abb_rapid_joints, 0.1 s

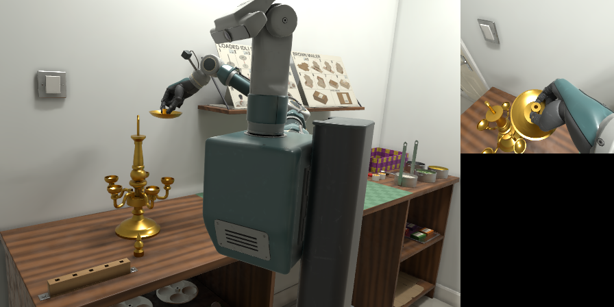R joints 113 70 -85 78 100 -71 35, 601 -377 403, 14 50 -85, 96 -26 1, 7, tips 14 32 123, 15 62 124, 6 45 62, -10 42 56, -22 41 51. Torso joints 678. Base. Camera -235 632 534, 48 -85 -21, -86 -50 5
MoveAbsJ [113.1,70.0,-84.9,78.0,100.1,-71.2,35.4], vmax, fine, tool0;
g_MoveTo 6.8;
Set_thumb [14.4,32.0,123.3];
Set_index [15.4,62.4,124.3];
Set_middle [6.4,45.2,62.4];
Set_ring [-10.0,42.3,56.1];
Set_little [-21.6,41.3,51.1];
Set_torso [678.1];
Set_base [0.0,0.0,0.0];

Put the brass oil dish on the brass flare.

MoveAbsJ [113.2,66.0,-82.7,75.2,104.1,-74.1,30.8], vmax, fine, tool0;
g_MoveTo 0.0;
Set_thumb [17.1,54.1,115.1];
Set_index [19.2,40.8,115.9];
Set_middle [6.4,45.3,62.3];
Set_ring [-10.5,41.9,56.7];
Set_little [-21.2,41.3,51.1];
